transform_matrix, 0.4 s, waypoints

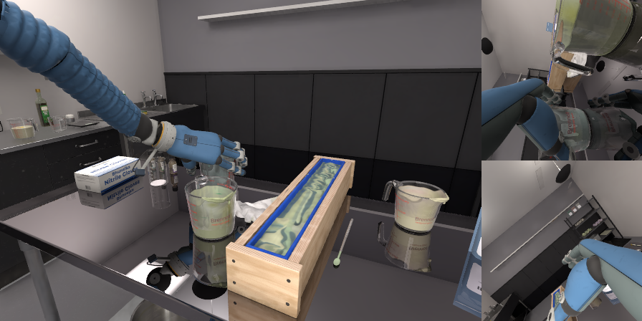R 661 -480 1337, 56 78 -26, 83 -55 11, 154, tips 26 -17 196, 37 167 198, 7 168 200, -22 168 194. L 1032 162 975, 73 13 -67, -27 95 -12, 154, tips 27 17 196, 37 -167 198, 7 -168 200, -22 -169 194. Camera 266 -333 1315, 84 44 -32, 45 -89 -2
right matrix: 0.063 0.825 0.561 0.661 0.279 -0.554 0.784 -0.480 0.958 0.107 -0.265 1.337; gripper: 0.154; thumb: 0.026 -0.017 0.196; index: 0.037 0.167 0.198; middle: 0.007 0.168 0.200; ring: -0.022 0.168 0.194
left matrix: -0.627 -0.274 0.729 1.032 -0.269 0.955 0.128 0.162 -0.731 -0.116 -0.672 0.975; gripper: 0.154; thumb: 0.027 0.017 0.196; index: 0.037 -0.167 0.198; middle: 0.007 -0.168 0.200; ring: -0.022 -0.169 0.194

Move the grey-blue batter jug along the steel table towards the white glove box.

right matrix: 0.061 0.826 0.560 0.661 0.279 -0.553 0.785 -0.480 0.958 0.108 -0.264 1.337; index: 0.037 0.167 0.199
left matrix: -0.616 -0.277 0.738 1.039 -0.272 0.953 0.131 0.162 -0.740 -0.120 -0.662 0.960; thumb: 0.026 0.017 0.196
